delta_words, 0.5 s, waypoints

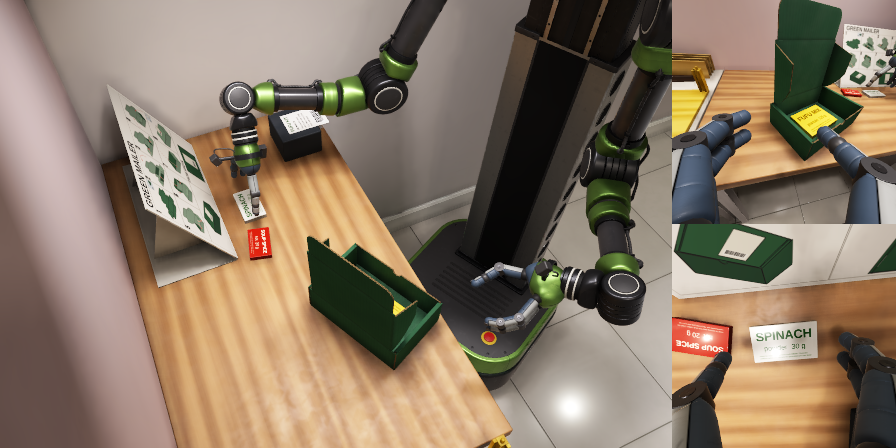R -235 1094 970, -13 99 -6, -40 0 92, 118, tips 0 -68 146, 12 67 147, -12 67 147. L 274 991 585, -93 32 -15, -16 -1 99, 72, tips 0 45 145, 12 -44 147, -12 -44 147. Base. Camera 1158, -1 79 62, 100 1 0

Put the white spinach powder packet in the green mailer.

R left 1 down 44 near 1 close 10t500504499i500494500m500494500 L right 0 tipaway 0 open 1t500500500i500500500m500500500
